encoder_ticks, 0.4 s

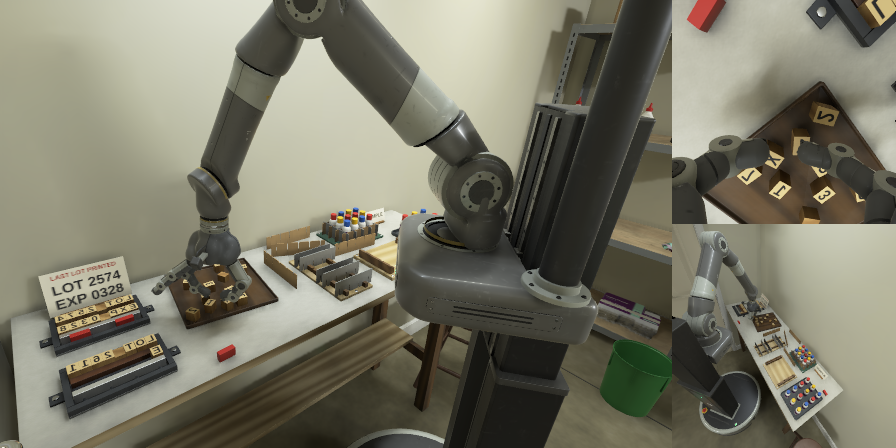R joints -12 41 -15 113 18 30 -33, 569 -3 59, 6 2 -100, 100 4 6, 25, tips 0 -25 158, 30 124 157, 0 23 160, -30 122 159. Torso joints 860. Base. Camera 186 667 571, 15 -91 -39, -98 -18 6
1916,2516,1878,3332,2256,2392,1676,25,0,-25,158,30,124,157,0,23,160,-30,122,159,860,0,0,2048

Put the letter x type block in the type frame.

1853,2544,1772,3346,2368,2393,1892,25,0,-25,158,30,124,157,0,22,160,-30,126,155,860,0,0,2048
